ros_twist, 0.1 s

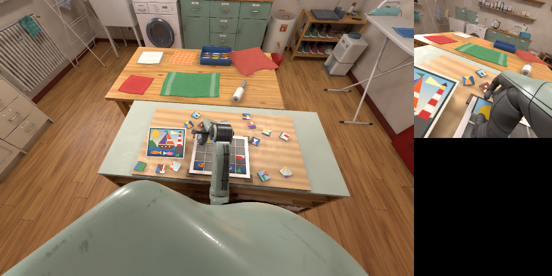R 399 426 59, -23 26 -94, 75 66 0, 24, tips 23 27 129, 22 86 131, 8 54 76, -13 52 67. Base. Head 46 55. Camera 80 51 757, 39 41 -82, 72 -69 0

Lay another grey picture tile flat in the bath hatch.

twist: {linear: {x: -0.001, y: -0.002, z: -0.015}, angular: {x: 0.00, y: 0.00, z: 0.00}}
gripper: {position: 0.009}
thumb: {thumb_x: 0.000, thumb_y: 0.000, thumb_z: 0.000}
index: {index_x: 0.000, index_y: 0.000, index_z: 0.000}
middle: {middle_x: 0.000, middle_y: 0.000, middle_z: 0.000}
ring: {ring_x: 0.000, ring_y: 0.000, ring_z: 0.000}
cmd_vel: {linear: {x: 0.000, y: 0.000}, angular: {z: 0.00}}
head: {pan: 0.00, tilt: 0.00}
